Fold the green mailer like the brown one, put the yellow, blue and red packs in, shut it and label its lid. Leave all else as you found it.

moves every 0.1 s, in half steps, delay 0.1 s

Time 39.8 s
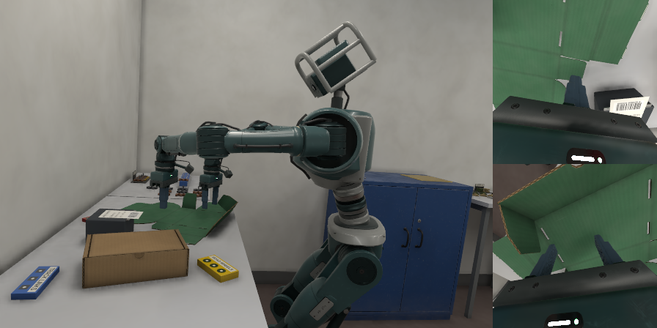C507 R470586559501600500466500406072e517506613 L434578515501600500474500403000e478513455

R495546502499486502500
R500538500
R500534500500500500500
R500532500
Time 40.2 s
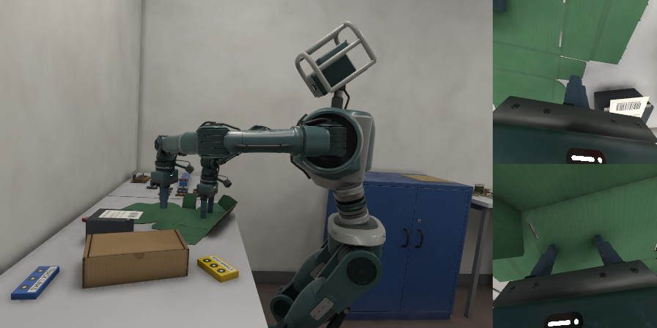C507 R468594559500600500477500403072e516512611 L435578515500600500474500403000e478512455

hold
hold
hold
hold
hold
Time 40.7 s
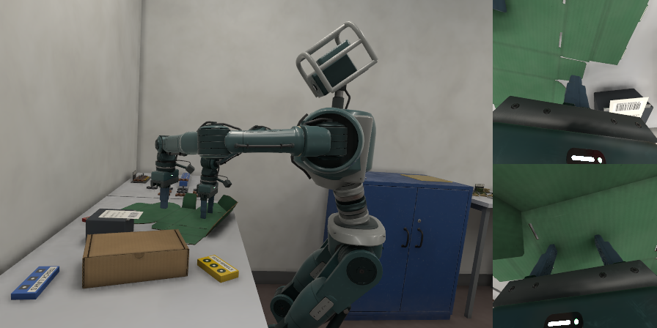C507 R468594559500600500477500403072e516512610 L435578515500600500474500403000e478513455

hold
L493504501
L492504502
hold
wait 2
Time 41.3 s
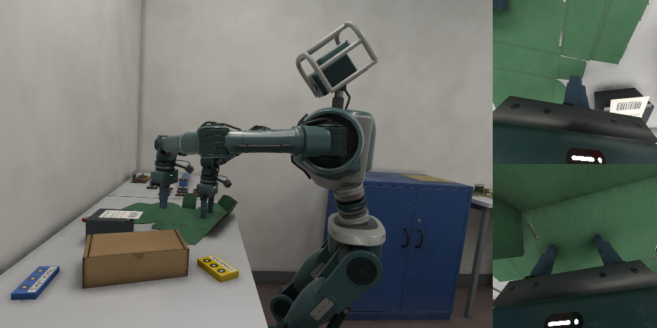C507 R468594559500600500477500403072e516512610 L434578515500600500474500403000e478513456

L489534483
L480562465500498500500
L477576458500496500500
L477572463500496500500
